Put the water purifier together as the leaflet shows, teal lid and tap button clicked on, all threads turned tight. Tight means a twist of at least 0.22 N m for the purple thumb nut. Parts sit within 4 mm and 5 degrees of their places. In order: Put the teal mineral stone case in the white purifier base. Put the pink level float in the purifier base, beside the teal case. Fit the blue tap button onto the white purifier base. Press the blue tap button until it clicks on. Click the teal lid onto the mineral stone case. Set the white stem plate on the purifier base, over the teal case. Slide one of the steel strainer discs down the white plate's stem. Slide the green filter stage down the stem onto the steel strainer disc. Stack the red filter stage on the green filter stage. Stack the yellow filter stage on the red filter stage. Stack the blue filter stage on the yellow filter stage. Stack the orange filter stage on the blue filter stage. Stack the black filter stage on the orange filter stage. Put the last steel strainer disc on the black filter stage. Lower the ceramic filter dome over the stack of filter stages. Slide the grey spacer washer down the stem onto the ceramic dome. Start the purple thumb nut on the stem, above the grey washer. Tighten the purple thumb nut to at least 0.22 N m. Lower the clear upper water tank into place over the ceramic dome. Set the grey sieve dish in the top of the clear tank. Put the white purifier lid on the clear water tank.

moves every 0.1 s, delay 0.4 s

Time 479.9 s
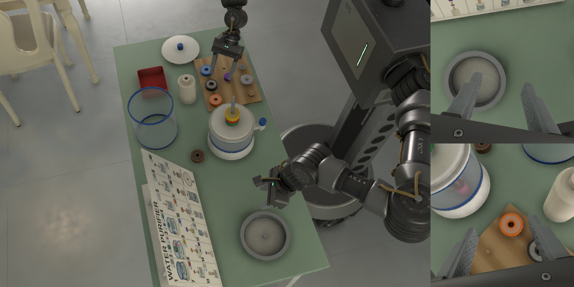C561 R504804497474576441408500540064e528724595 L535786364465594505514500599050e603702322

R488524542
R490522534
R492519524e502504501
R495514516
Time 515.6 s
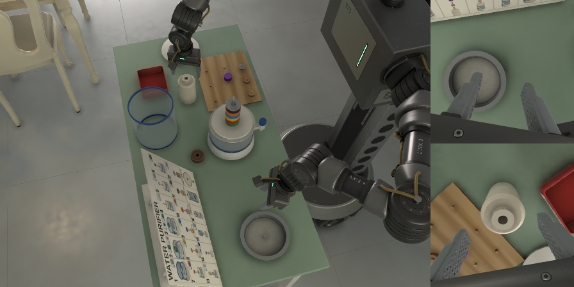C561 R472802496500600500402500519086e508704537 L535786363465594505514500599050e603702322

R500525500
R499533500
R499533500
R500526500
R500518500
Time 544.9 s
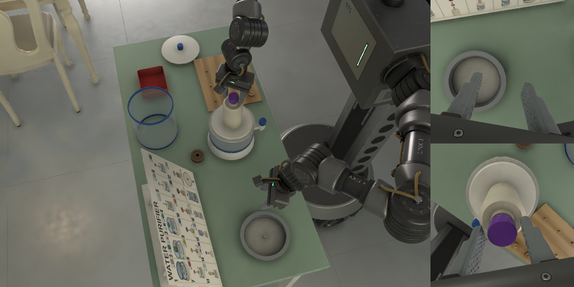C561 R515771445500600500404500529046e521681503 L535786363465594505514500599050e603702322

R501499500500441500500
R500499500499441500500e510486496
R500500501499441500500
R500500501500442500500
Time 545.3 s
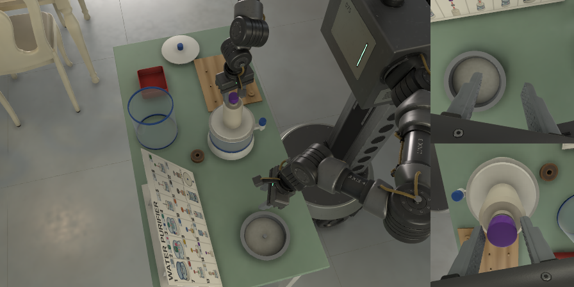C561 R515771445501600500409500458046e523676502 L535786364466594505514500599050e603702322

R500500500500441500500
R500500500499440500500e502497499
R500499500499441500500e499500502
R499500501499442500500e499501501
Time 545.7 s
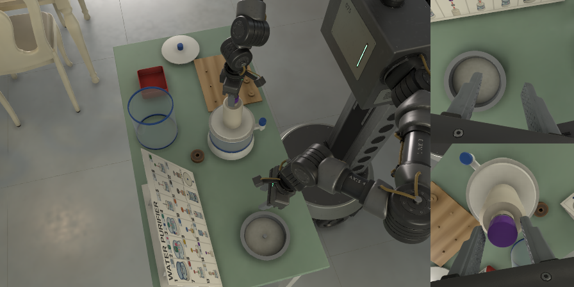C561 R515771445501600500480500402046e528671500 L535786363466594505514500599050e603703322

R500500500500442500500e500500500
R500500500500441501500e501499499
R501499500500441501500e500500500
R500500500500441500500
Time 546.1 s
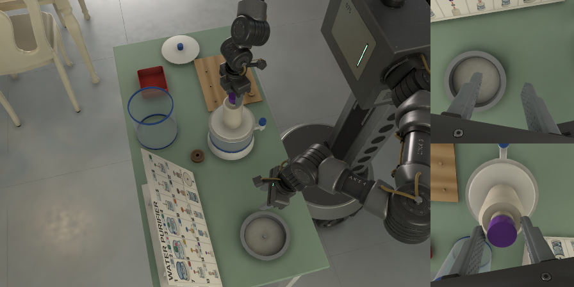C561 R515771445501600500551500414046e529669499 L535786363465594505514500599050e603702322

R500500500500441499500e499501501
R500500500500441500500e498502502
R500500501499442500500e498502502
R500500500500441500500e499500501
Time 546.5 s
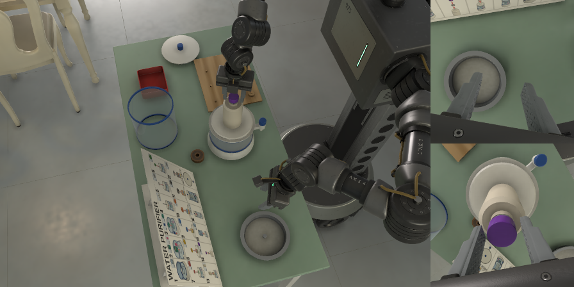C561 R515771445500600500599500489046e529668499 L535786363465594505514500599050e603703322

R500500500500440500500e499501501
R500500500500441500500e501499499
R500500501500450500500
R500499500500471500500
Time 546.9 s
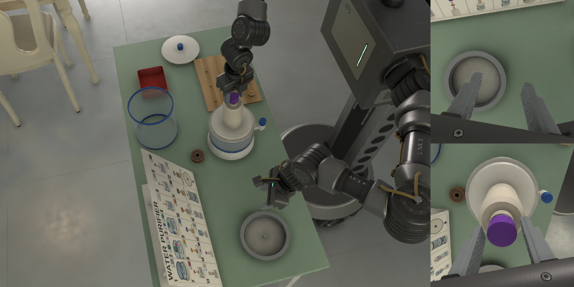C561 R515771445500600500575500566046e529669499 L535786363466594505514500599050e603703322

R501500500500490500500
hold
R500500501500500500474
hold
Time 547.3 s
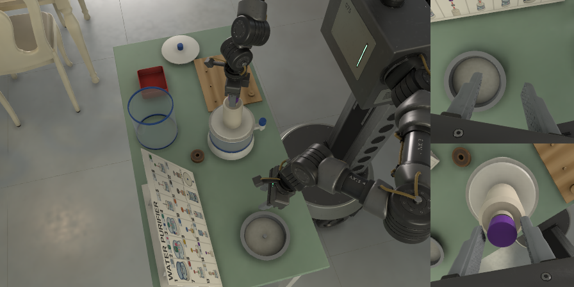C561 R515771445500600500511500599046e530668499 L535786363465594505514500599050e603702322

hold
R500500500
hold
hold
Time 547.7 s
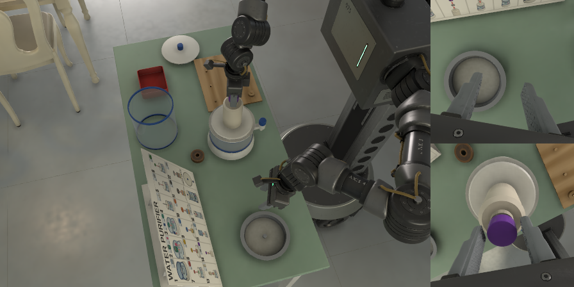C561 R515771445500600500507500600046e530668499 L535786363466594505514500599050e603703322

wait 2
R500501500500523500500
R500501500500545500500
R500502500500556500500
R500502500500558500500
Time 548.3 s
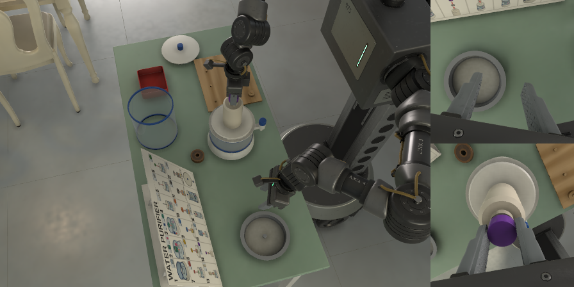C561 R515771445500600500507500600033e530668499 L535786363465594505514500599050e603702322

R500502500500559500500
R500503500500558500500
R500503500500558500500
R500503500500558499500
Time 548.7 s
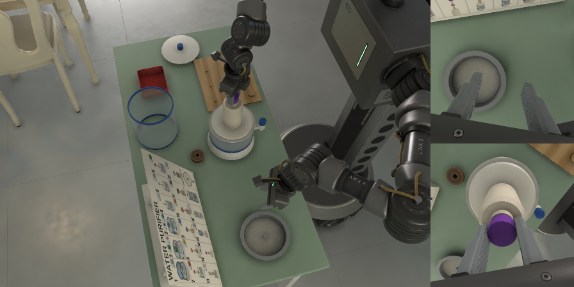C561 R515771445500600500562500578033e528671500 L535786363465594505514500599050e603702322

R500503500500559499500
R500503500500559500500
R501503500500559500500e494512502
R501503500500559499500
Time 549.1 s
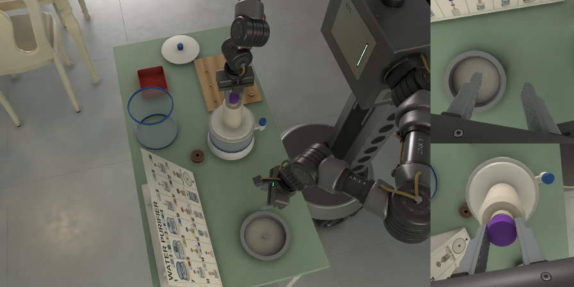C561 R515771445500600500600500509033e524676502 L535786363465594505514500599050e603702322

R501503500500559499500e498504501
R501503500500558500500
R501503500500558500500e500500500
R501503500500558499500
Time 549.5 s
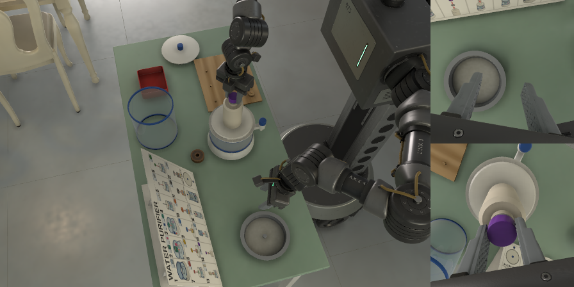C561 R515771445500600500575500434033e521681503 L535786363465594505514500599050e603703322

R500503500500558499500e500500500
R500503500500558500500
R500503500500559500500e500500500
R500503500500559500500e499502500
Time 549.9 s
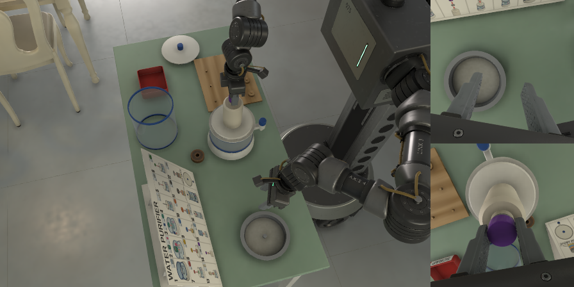C561 R515771445500600500503500400033e520682504 L535786364465594505514500599050e603703322

R500503500500559500500e501498500
R500503500500558500500
R500503500500558500500e500500500
R500503500500558500500e500501500
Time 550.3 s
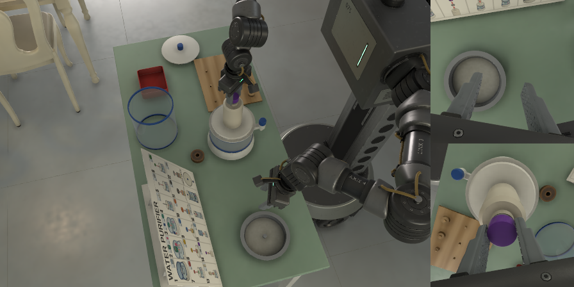C561 R515771445500600500429500429033e520683504 L535786364465594505514500599050e603703322

R500503499500559500500e501499499
R500503499500556500500
R500503500500536500500e499502500
R500503500500515500500
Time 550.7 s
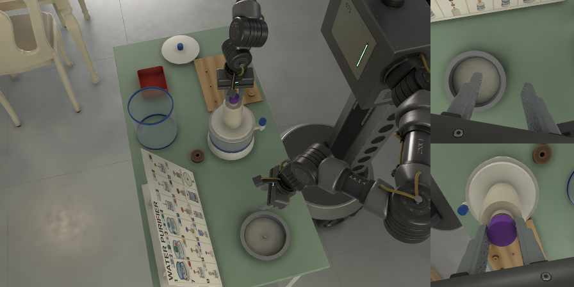C561 R515771445500600500400500502033e520683504 L535786364465594505514500599050e603702322

hold
hold
hold
R500501500500500500513
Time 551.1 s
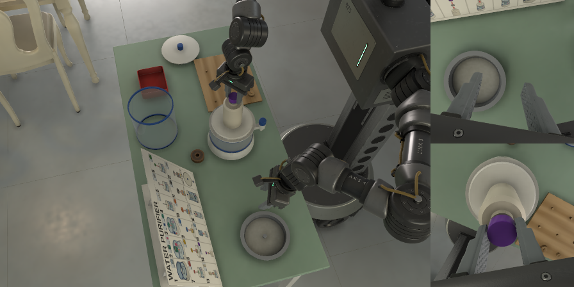C561 R515771445500600500420500560033e520683504 L535786364465594505514500599050e603703322

R500500500500496500500
R500500500500477500500
R500500500500456500500
R500499500500444500500
R500499500500441500500e508485497
R500500500500441500500
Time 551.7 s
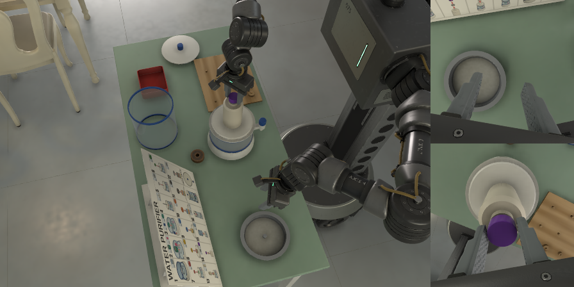C561 R515771445500600500420500560044e520683504 L535786363465594505514500599050e603703322

R500500500500440500500
R500500500499441500500e508487497
R500500500499442500500
R500499500500441500500
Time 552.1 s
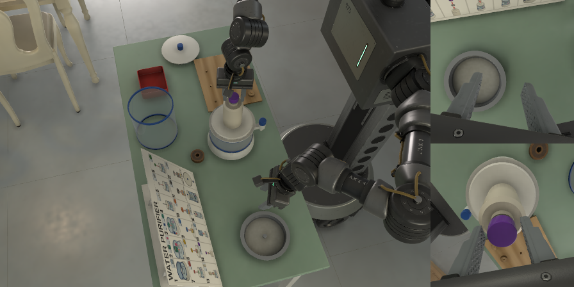C561 R515771445500600500400500494046e522679503 L535786363465594505514500599050e603702322

R501500501500441500500
R500500500500441500500
R500500500500442500500
R500499500500441500500e503497499
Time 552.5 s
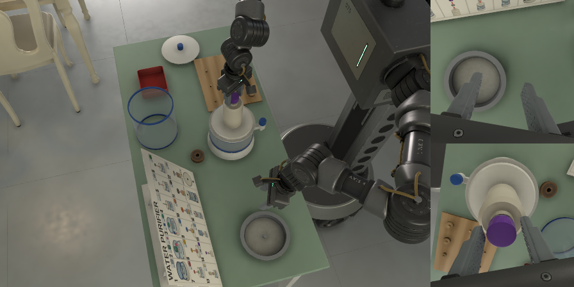C561 R515771445500600500438500422046e526673501 L535786363466594505514500599050e603702322

R500500501499441500500
R500500500499441500500e498501502
R500500501500441500500e499500500
R500500500500442500500e499501500
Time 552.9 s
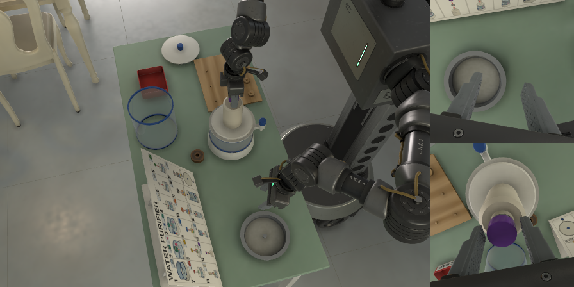C561 R515771445500600500515500401046e529669499 L535786363466594505514500599050e603702322

R500500500500442500500e500501500
R500500500500440500500e501500500
R500500500500441500500e499501501
R500500501500440500500
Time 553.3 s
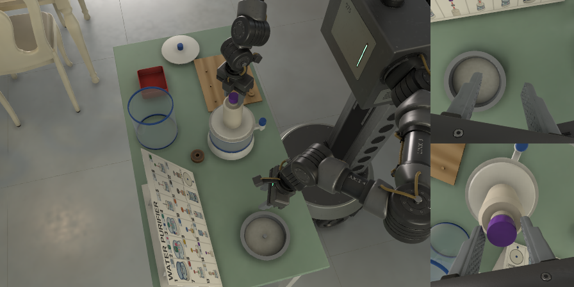C561 R515771445500600500584500445046e529669499 L535786364465594505514500599050e603702322

R500500500499441500500e500499501
R500500500500441500500e499501501
R500500500500441500500
R500500500500441500500e505494497
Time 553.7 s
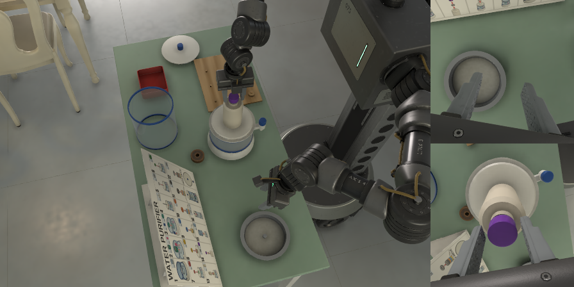C561 R515771445500600500597500524046e529669499 L535786363466594505514500599050e603703322

R501499500500445500500
R501499501500464500500
R500500501500485500500
hold
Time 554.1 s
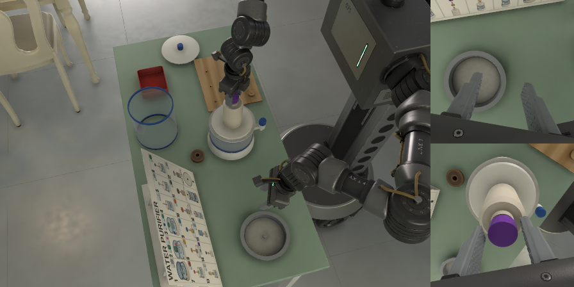C561 R515771445500600500548500588046e529669499 L535786363466594505514500599050e603703322

R500500500500500500474
hold
hold
R500500500
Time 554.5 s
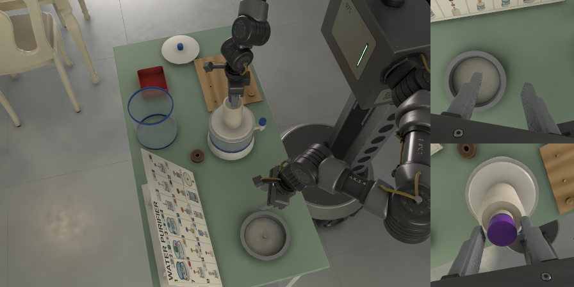C561 R515771445500600500497500600046e531666498 L535786363465594505514500599050e603702322

hold
hold
hold
hold
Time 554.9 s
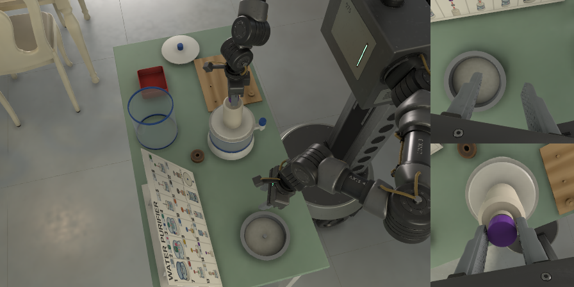C561 R515771445500600500497500600036e532666498 L535786363466594505514500599050e603702322

R500501500500523500500
R500501500500546500500
R500501500500558500500
R500502500500559500500
R500502500500560500500
R500503500500559500500
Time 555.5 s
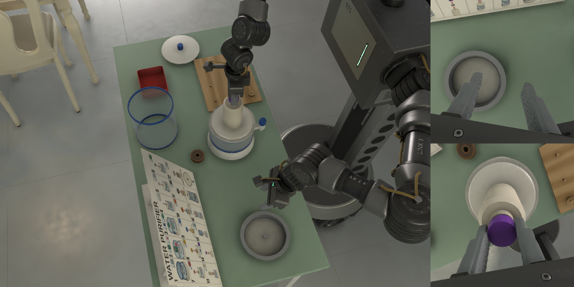C561 R515771445500600500507500600033e531667498 L535786363465594505514500599050e603702322

R500503500500559500500
R500504500500559500500
R500504500500559500500e492514504
R500504500500559500500e493513503
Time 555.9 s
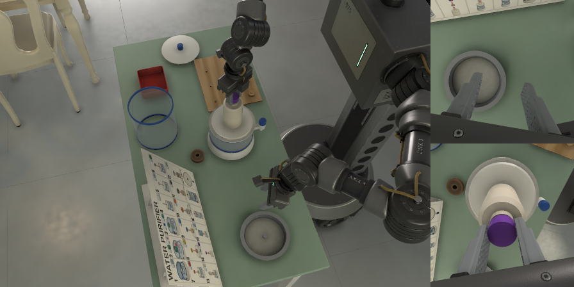C561 R515771445500600500577500563033e526672501 L535786363465594505514500599050e603702322

R500504500500559500500e492515503
R500504500500559500500e492515503
R500504500500559500500e493515502
R500504500500560500500e497507501
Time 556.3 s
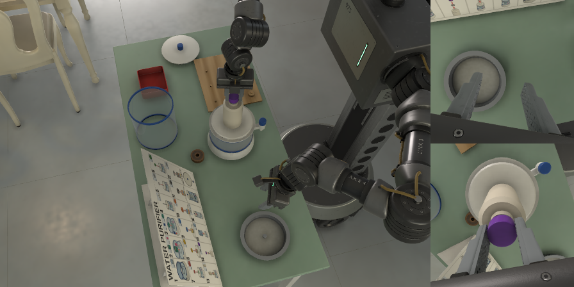C561 R515771445500600500599500486033e523677502 L535786364465594505514500599050e603703322

R500504500500560500500e498505500
R500504500500559500500e499502500
R500504500500559500500e498504500
R500504500500559500500e500501499
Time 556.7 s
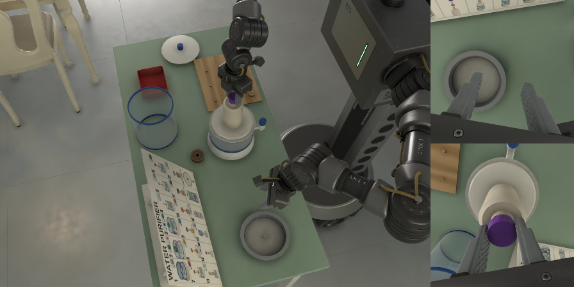C561 R515771445500600500557500418033e520682504 L535786364465594505514500599050e603703322

R500504500500560500500e499503499
R500504500500560500500e500501499
R500504500500560500500e499503500
R500504500500559500500e500501499
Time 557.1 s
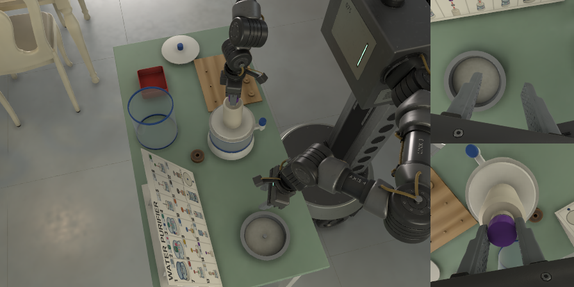C561 R515771445500600500478500402033e520683504 L535786364465594505514500599050e603702322

R500504500500559499500e498505500
R500504500500559500500e500501499
R500504500500560500500e499503500
R500504500500556499500e497507500
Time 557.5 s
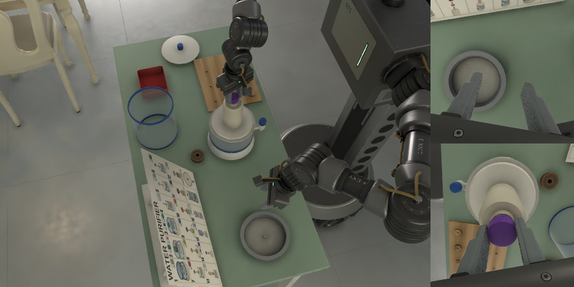C561 R515771445500600500419500442033e520683504 L535786364465594505514500599050e603703322

R500504500500537499500
hold
hold
hold
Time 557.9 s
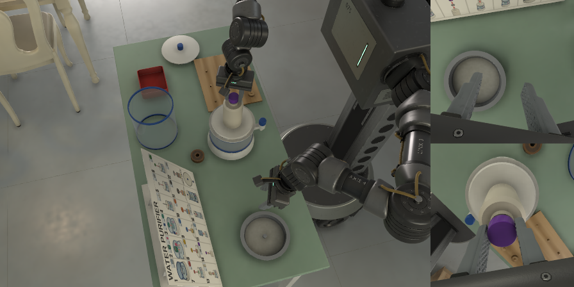C561 R515771445500600500405500530033e520683504 L535786364465594505514500599050e603703322

R500502500500500500513
R500500500500496500500e502496499
R500500500500477499500e505490499
R500500500500456500500
R500499500500444500500
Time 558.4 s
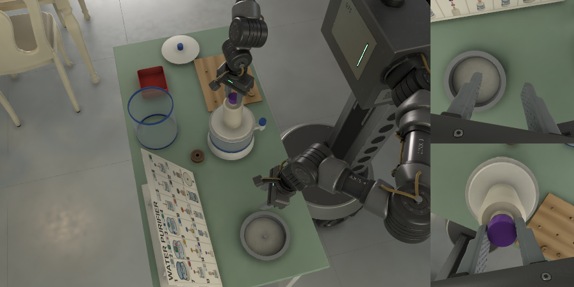C561 R515771445500600500419500559033e519684504 L535786363465594505514500599050e603702322

R501499500500441500500
R500500500500440500500e508485497
R500500500500440500500
R500500500500442500500
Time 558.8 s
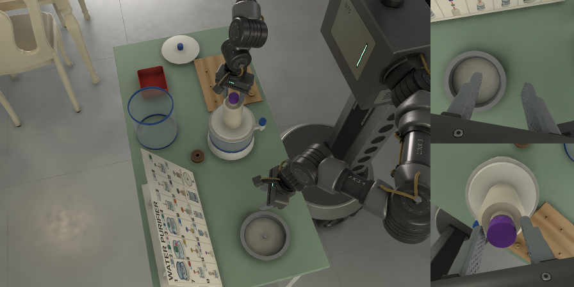C561 R515771445500600500405500533046e521681503 L535786363466594505514500599050e603703322

R501500501499442500500e508487497
R500500500499441500500
R500500500500441500500
R500500500500441500500
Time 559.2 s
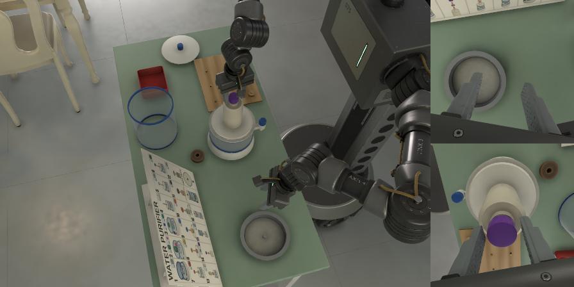C561 R515771445500600500412500452046e524676502 L535786363465594505514500599050e603702322

R500499500500441500500
R500499500499441500500e502497500
R500500501499440500500e499501502
R500500501500441500500e499501501
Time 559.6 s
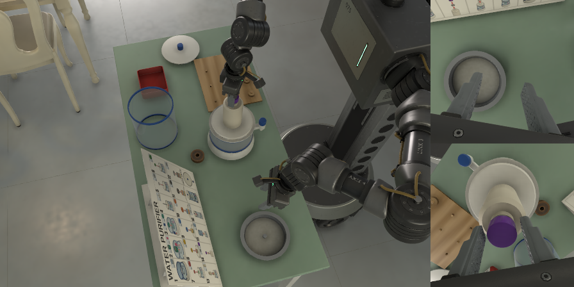C561 R515771445500600500476500403046e527671500 L535786364465594505514500599050e603702322

R500500501500441500500e500500500
R500500500500441500500e500500500
R500500500500441500500e500501500
R500500500500441500500e500501500
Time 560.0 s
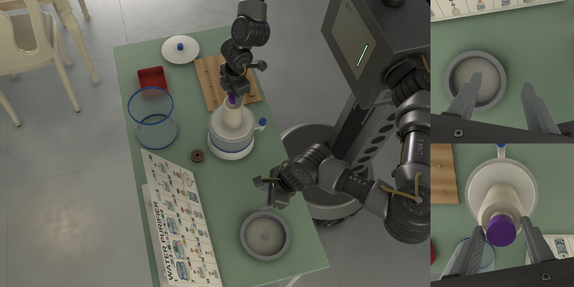C561 R515771445500600500556500417046e529669499 L535786363465594505514500599050e603703322

R500500500499441500500
R500500500499441500500e499500501
R500500500500441500500e499500500
R500500500500441500500e499501500
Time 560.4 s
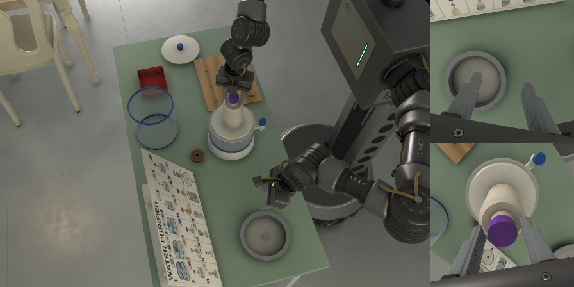C561 R515771445500600500599500485046e529669499 L535786363465594505514500599050e603703322

R500500500500441500500e500500500
R500500500500441500500e501499500
R500500501500444500500
R501500501500464500500
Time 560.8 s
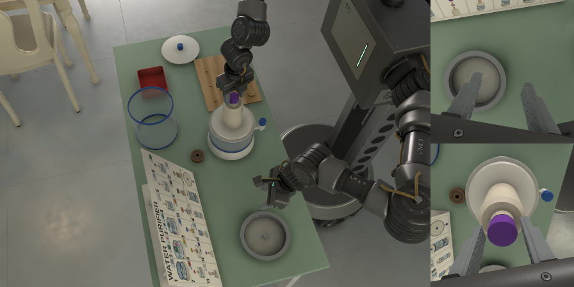C561 R515771445500600500578500563046e529669499 L535786363465594505514500599050e603702322

R501499500500486500500
R500500500500497500500
R499500500500500500474
hold
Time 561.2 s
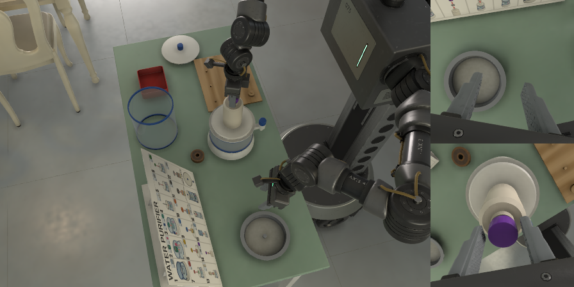C561 R515771445500600500507500600046e530668499 L535786363466594505514500599050e603703322

hold
hold
hold
hold
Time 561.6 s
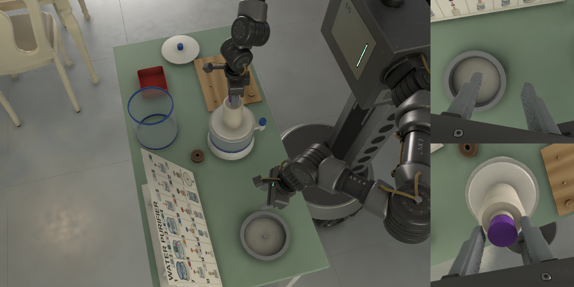C561 R515771445500600500494500600046e531667498 L535786363465594505514500599050e603702322

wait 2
R501501500500523500500
R501501500500546500500
R500502500500558500500
R500502500500559500500
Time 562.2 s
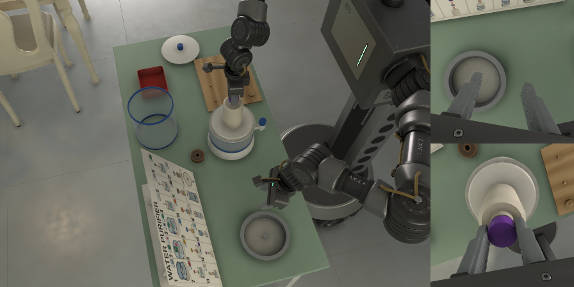C561 R515771445500600500495500600033e531668498 L535786363466594505514500599050e603702322

R500502500500559500500
R500503500500559500500
R500503500500559500500
R500504500500560500500
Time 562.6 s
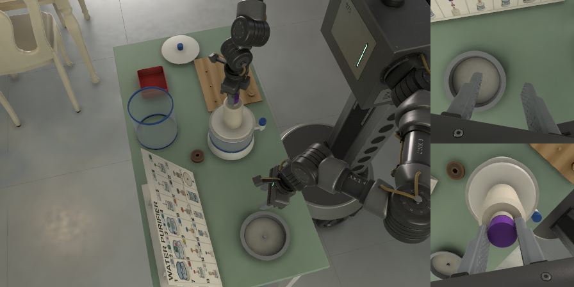C561 R515771445500600500553500585033e528671500 L535786364465594505514500599050e603702322

R499504500500560500500
R499505499500560500500
R499505499500560500500e494513501
R499505500500560500500
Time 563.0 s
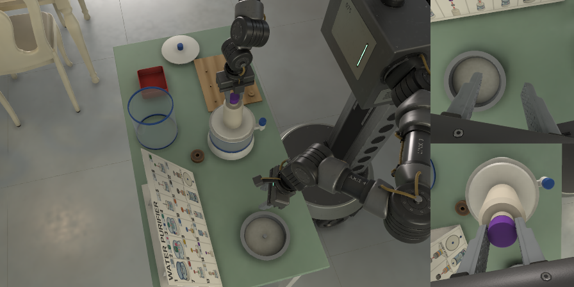C561 R515771445500600500598500519033e524676502 L535786364465594505514500599050e603702322

R499506500500559500500e496509501
R499506500500559500500e497508500
R499506500500560499500e499504499
R499506500500560499500e498505500
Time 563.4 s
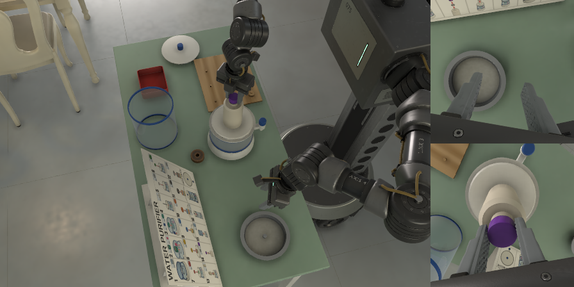C561 R515771445500600500580500440033e521681503 L535786364465594505514500599050e603703322

R498506500500559500500e499503499
R498506500500559500500e498504500
R498506500500559500500e499503500
R499506501500559500500e499503500
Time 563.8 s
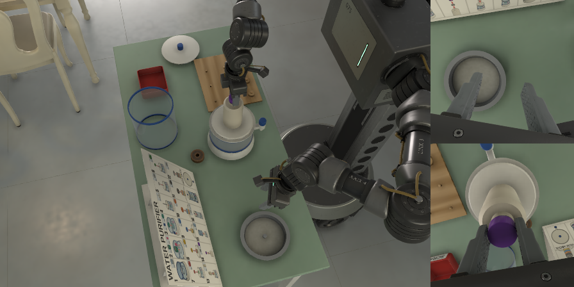C561 R515771445500600500509500400033e520683504 L535786364465594505514500599050e603703322

R499506501500560500500e499503500
R499506501500560499500e498504500
R499506501500561499500e499503500
R499506501500558500500e499503500
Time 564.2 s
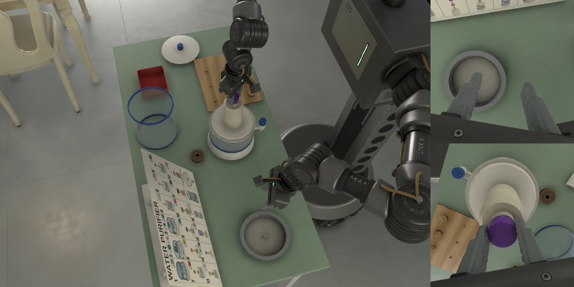C561 R515771445500600500433500426033e520683503 L535786363465594505514500599050e603702322

R499506501500545500500e498506500
R499506501500531500500e497507500
R500506501500523499500e499503499
R499500500500497500500e500500500
